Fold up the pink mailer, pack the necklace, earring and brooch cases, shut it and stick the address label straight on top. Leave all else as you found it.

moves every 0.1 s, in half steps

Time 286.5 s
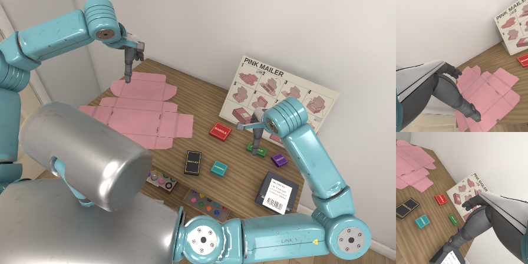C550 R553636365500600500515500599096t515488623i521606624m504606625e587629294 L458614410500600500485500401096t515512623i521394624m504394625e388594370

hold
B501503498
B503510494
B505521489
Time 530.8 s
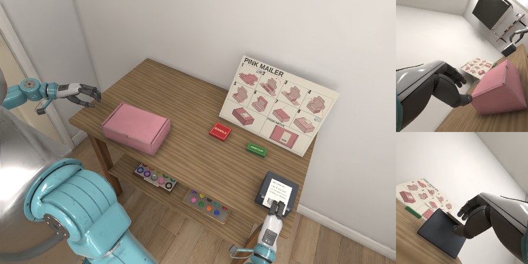C550 R578690331543542580520409537026t515527624i521567625m504568625e494662265 L407676433571569510431572491031t515476624i521431626m505430625e304657380

hold
Rt500501500i500497500m500497500
Rt500504500i500495500m500495500
hold
Ri500495500m500495500
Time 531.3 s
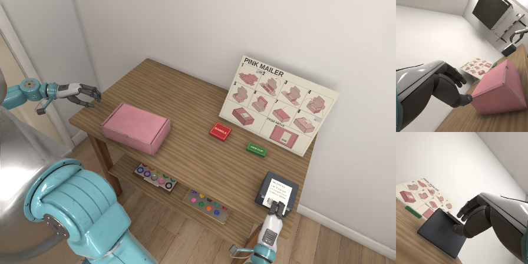C550 R578690331543542580520409537019t515529624i521563625m504564625e494662265 L407676433571569510431572491031t515476624i521431626m505430625e304657380

Rt500503500i500495500m500495500
Rt500503500i500495500m500495500
Rt500503500i500495500m500495500
Rt500503500i500495500m500495500
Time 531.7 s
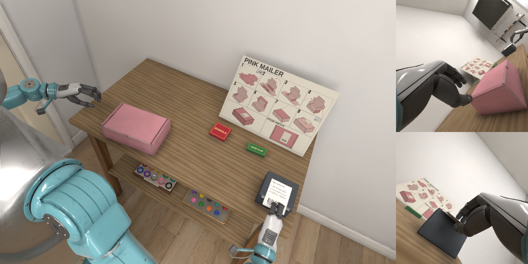C550 R578690331543542580520409537010t516533624i521557626m504558625e494662265 L407676433571569510431572491031t515476624i521431626m505430625e304657380

Rt500503500i500495500m500495500
Rt499503500i500494500m500495500
Rt499504501i500500499m500499500
Rt500504500m500501499
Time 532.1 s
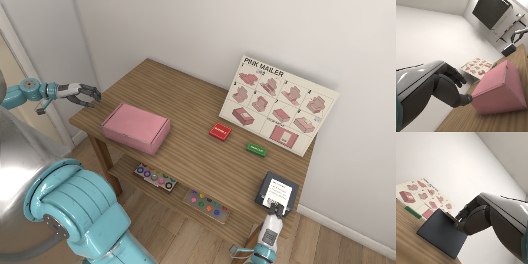C550 R578689331543542580520409537003t515536624i521554626m504554626e494662265 L407676433571569510431572491031t515476624i521431626m505430625e304657380

Rt500505500i500501499
Rt500506500
Rt500503499i500497499m500498499
Rt501507497i500494498m501496499
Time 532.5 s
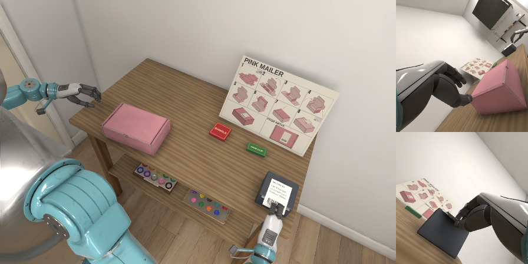C550 R578690331543542580520409537001t515540625i521556626m504556625e494662265 L407676433571569510431572491031t515476624i521431626m505430625e304657380

Rt501511495i499490496m501494498
hold
Ri499492497
hold
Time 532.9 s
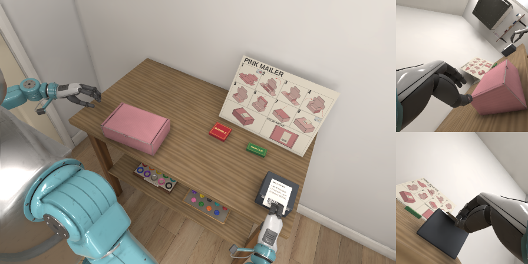C550 R578689331543542580520409537000t515541624i521554625m504555625e494662265 L407676433571569510431572491031t515476624i521431626m505430625e304657380

hold
Rm500495498
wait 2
R496494493
R492486485
R486476475
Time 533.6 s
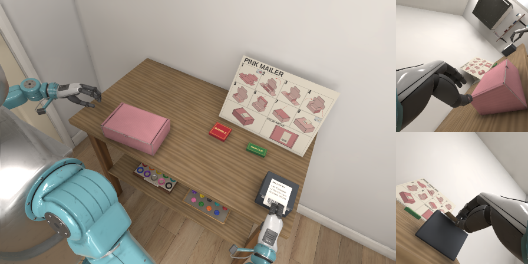C550 R577688330543542580520409537000t515542623i521553625m504554625e494662264 L407676433571569510431572490031t515476624i521431626m505430625e304657380

R484462468
R490440478495500503500
R493418488488500507500
R486408498483498508500
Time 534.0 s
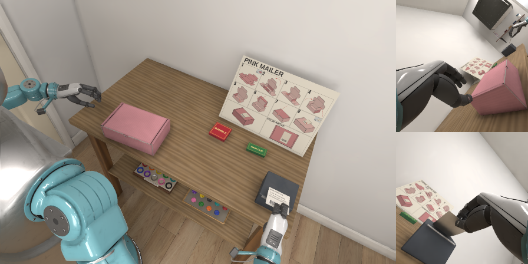C550 R575674325541549577523413543000t515542623i521553625m504553625e490656251 L407676433571569510431572491031t515476624i521431626m505430625e304657380

R474412509483498508500
R454440530488498507500
R433468549
R418488559
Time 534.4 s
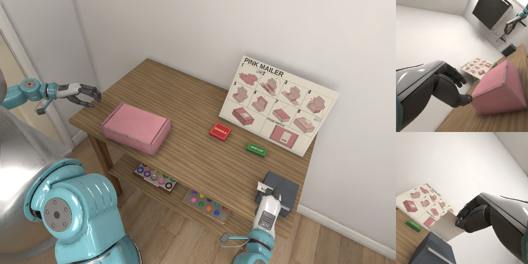C550 R564663332539556573526417549000t515542623i521553625m504553625e488646240 L407676433571569510431572490031t515476624i521431626m505430625e304657380

R411496563500498500500
R408500567500496500500
R409500567
R411502568
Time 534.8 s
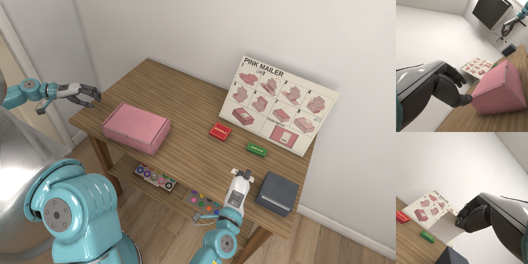C550 R545663346538556574526417550000t515542623i521553625m504553625e481651240 L407676433571569510431572491031t515476624i521431626m505430625e304657380

R411500570500496500500
R412500572
R414500573500496500500
R415502575t502509497m500496498
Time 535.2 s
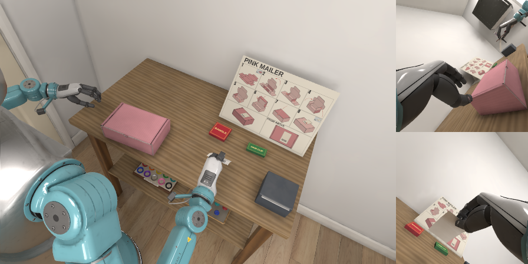C550 R526664362537556574525417550000t515542623i521553625m504553625e476659246 L407676433571569510431572491031t515476624i521431626m505430625e304657380

R415500575500496500500e491540545
R414500573e490540549
R420500566500496500500e486536548
R448500541e502516530
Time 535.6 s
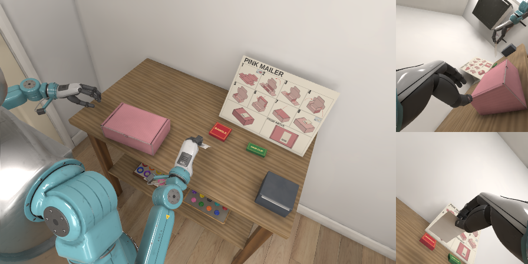C550 R509664376535556575523417551000t515542623i521553625m504553625e473668257 L407676433571569510431572491031t515476624i521431626m505430625e304657380

R481500515e528494504
Re545480490
Re551474488
Re555472491
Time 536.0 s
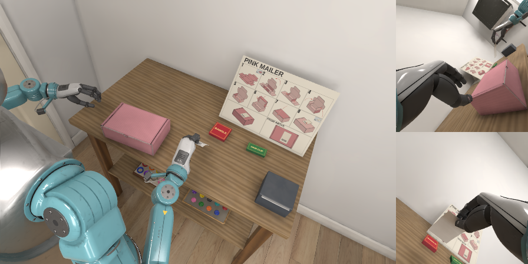C550 R508664377535556575523417551000t515542623i521553625m504553625e480665256 L407676433571569510431572491031t515476624i521431626m505430625e304657380

Re560468493
R500500500e566462496
Re568456501
Re571452508
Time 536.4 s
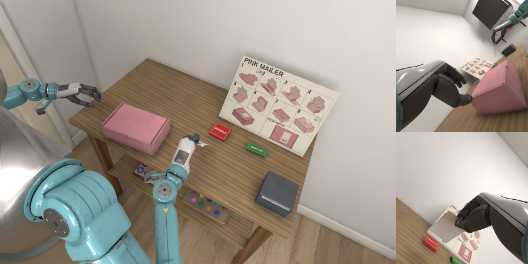C550 R508664377535556575523417551000t515542623i521553625m504553625e494657256 L407676433571569510431572491031t515476624i521431626m505430625e304657380

Re571450513
Re570448518
Re564448523
Re557450527
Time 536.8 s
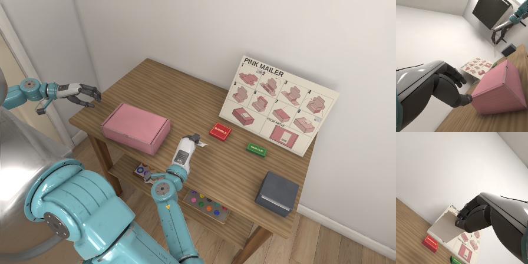C550 R508664377535556575523417551000t515542623i521553625m504553625e508646259 L407676433571569510431572491031t515476624i521431626m505430625e304657380

Re548454529 Li500499500
R477502516e521496533 L511498505499504510500t500503500i500496500m500497500
R440502541500498500500e483558545 L526494510500508523500
R412500558e454594557 L535490516501510534500
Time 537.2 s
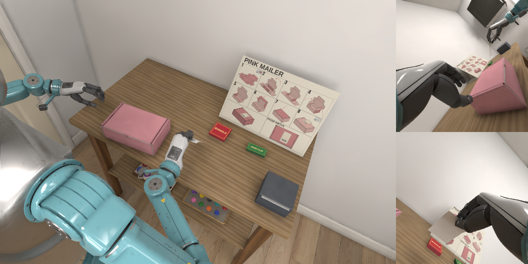C550 R500664382535556575523417551000t515542623i521553625m504553625e512647267 L410676434564577507423564493036t515478624i521427626m505427625e304653386

R402500559500496500500e442594564 L534490518500510535500
R400500556e436582569 L534490518500510535500
R402502557502496501500e433574572 L535492516499510537500
R402504557e429564573 L536492519499510537500
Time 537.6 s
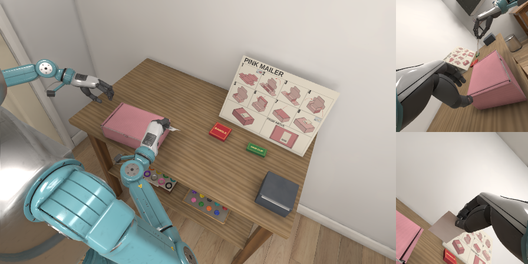C550 R479664394533555576522417551000t515542623i521553625m504553625e499665281 L417675437541591503409541500037t515479624i521427626m505427625e311643402

R404506557504496499500e427554572 L539492518499510537500
R405506560507496498500e425542570 L539490518500512535500
R407510562507496496500e425532570 L539492516500512535500
R409512563509496496500e425524570 L539492516500510535500
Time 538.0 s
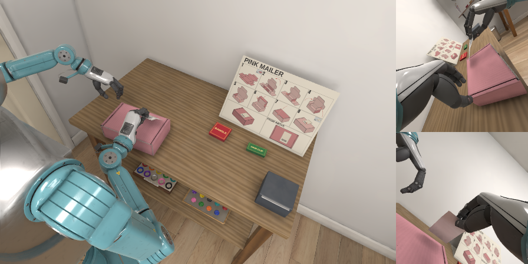C550 R459666408533551580519414547000t515542623i521553625m504553625e482675297 L424673441516599500402516508037t515479624i521427626m505427625e327640413

R409514563509496496500e433514572 L539494516500510535500
R432510547507498498500e458504558 L530494513500508527500
R469504522
hold
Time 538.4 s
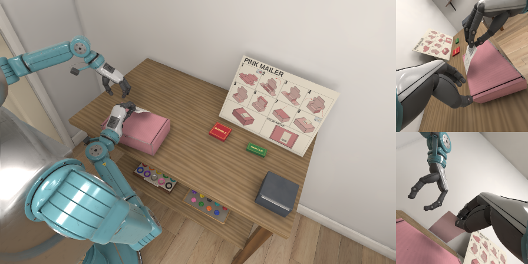C550 R447667416533547582517412543000t515542623i521553625m504553625e473677308 L428673443500600500401500512037t515479624i521427626m505427625e341635419

R501500498 L499500498500500500500
hold
hold
hold
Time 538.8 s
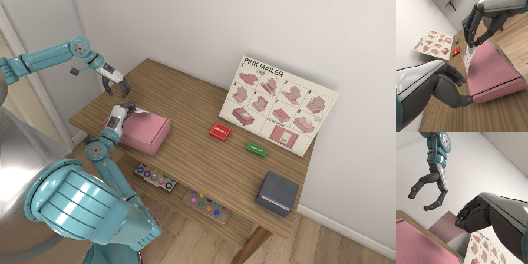C550 R447667415533547582518412544000t515542623i521553625m504553625e473677308 L428673443500600500401500512037t515479624i521427626m505427625e341635419

R501516498500496500500
R499532496498494501500
R498534491495496503500
R495526488491498504500
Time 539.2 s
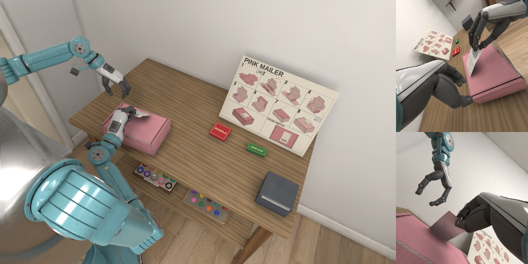C550 R447673414530549582518413546000t515542623i521553625m504553625e474677306 L428673443500600500401500512037t515479624i521427626m505427625e341635419

R494526486486500504500
R494530486484500506500 L505500497500502500500
R495532488484500506500t502508497m500495498 L534506477500516500500
R496532491484500506500 L564514454500530500500
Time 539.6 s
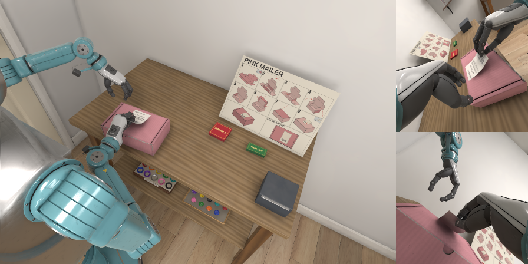C550 R446680411528559576520420556000t515542623i521553625m504553625e473677303 L432673440500600500402500519037t515479624i521427626m505427625e343636419

R498532493484500506500 L576520445500534500500
R499530496484500506500 L573524449500528500500
R499518498 L560532457500518500500
Re505498504 L549540467500510500500
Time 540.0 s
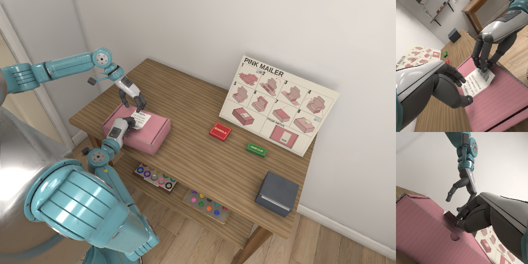C550 R445685410526567570523425562000t515541624i521553625m504552624e471678302 L447679430500600500407500537037t515479624i521427626m505427625e358638418

R499502502 L538542476
L528538483
L513530491
L505522497
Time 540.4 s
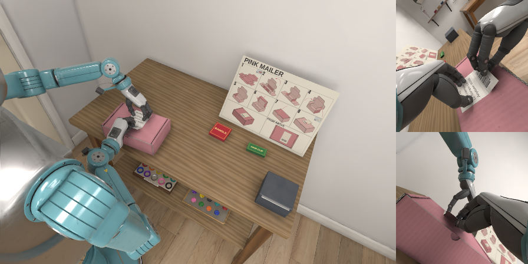C550 R445685410526566570523425562000t516541624i521552625m504552624e472678303 L452686427500600500407500537037t515479624i521427625m505427625e364641415

L500512500
hold
Lm499499501
hold
Rt501508498i500495499m500497499
R501496502499502502500t500503499i500498499m500499499
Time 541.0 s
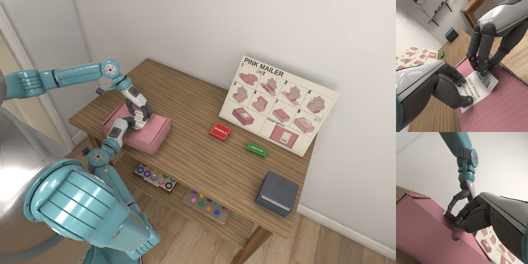C550 R445685410526566570523425562000t516541624i521552625m504552625e472677303 L452687427500600500407500537038t515480624i521427625m504428625e364642415

R503492505499504502500t500499500i500501500m500501500
R504490507500504500500t500499500i500502500
R504486507502504499500t500498500i500503500m500502500 Li501500500
R504480509507502496500t500498500i500503500m500503500 Lm500498501
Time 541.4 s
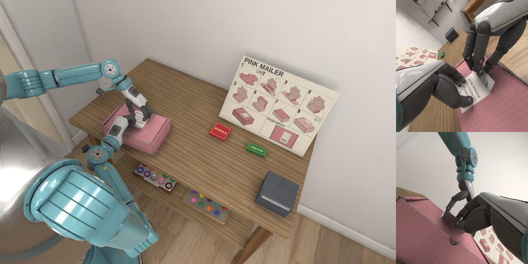C550 R446683412528566570525425562000t516538624i521554625m504553624e471678304 L452687427500600500407500537038t515480624i521427625m504428625e364642415

R504472509512498495500t500494499i500506500m500508500
R501464502509492496500t499493499i500507500m500508500 Lt500499501
R499456496504488499500t499496499m500507501 Li499500500
R496456491500486500500t499497499i500504501 Lm500499500
